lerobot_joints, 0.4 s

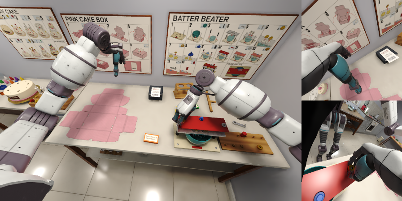R joints 57 44 -58 106 100 -91 -77, 499 -124 192, 1 0 -100, -67 74 -1, 21, tips 22 36 153, 34 78 154, 9 77 154. L joints 53 39 -26 103 39 -92 28, 743 286 348, 0 0 -100, -100 0 0, 119, tips 21 13 152, 30 -130 154, 6 -130 154. Torso joints 568. Base. Camera 106 9 748, 68 8 -73, 12 -99 0
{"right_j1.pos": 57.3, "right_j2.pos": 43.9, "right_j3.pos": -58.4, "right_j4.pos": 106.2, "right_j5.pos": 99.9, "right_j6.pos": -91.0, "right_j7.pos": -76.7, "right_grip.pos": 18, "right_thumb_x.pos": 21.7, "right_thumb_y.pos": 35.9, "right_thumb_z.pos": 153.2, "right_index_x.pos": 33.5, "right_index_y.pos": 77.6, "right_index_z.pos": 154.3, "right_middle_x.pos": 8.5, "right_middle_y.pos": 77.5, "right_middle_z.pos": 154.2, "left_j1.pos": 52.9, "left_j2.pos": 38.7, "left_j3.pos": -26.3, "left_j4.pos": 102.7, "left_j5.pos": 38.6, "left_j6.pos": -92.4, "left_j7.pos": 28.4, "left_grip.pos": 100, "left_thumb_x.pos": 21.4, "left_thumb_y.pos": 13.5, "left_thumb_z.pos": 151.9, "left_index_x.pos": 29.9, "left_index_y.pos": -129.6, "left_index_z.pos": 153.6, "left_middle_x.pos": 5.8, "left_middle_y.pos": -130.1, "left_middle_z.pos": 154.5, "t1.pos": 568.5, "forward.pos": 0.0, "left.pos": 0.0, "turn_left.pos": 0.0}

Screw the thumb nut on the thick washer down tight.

{"right_j1.pos": 52.5, "right_j2.pos": 50.0, "right_j3.pos": -55.2, "right_j4.pos": 113.3, "right_j5.pos": 92.7, "right_j6.pos": -75.2, "right_j7.pos": -52.1, "right_grip.pos": 4, "right_thumb_x.pos": 22.7, "right_thumb_y.pos": 52.7, "right_thumb_z.pos": 148.9, "right_index_x.pos": 32.5, "right_index_y.pos": 71.4, "right_index_z.pos": 152.2, "right_middle_x.pos": 8.6, "right_middle_y.pos": 71.4, "right_middle_z.pos": 151.8, "left_j1.pos": 52.8, "left_j2.pos": 38.7, "left_j3.pos": -26.3, "left_j4.pos": 102.7, "left_j5.pos": 38.6, "left_j6.pos": -92.3, "left_j7.pos": 28.4, "left_grip.pos": 100, "left_thumb_x.pos": 21.3, "left_thumb_y.pos": 13.5, "left_thumb_z.pos": 151.9, "left_index_x.pos": 30.0, "left_index_y.pos": -129.5, "left_index_z.pos": 153.6, "left_middle_x.pos": 5.8, "left_middle_y.pos": -130.1, "left_middle_z.pos": 154.5, "t1.pos": 568.8, "forward.pos": 0.0, "left.pos": 0.1, "turn_left.pos": 0.0}
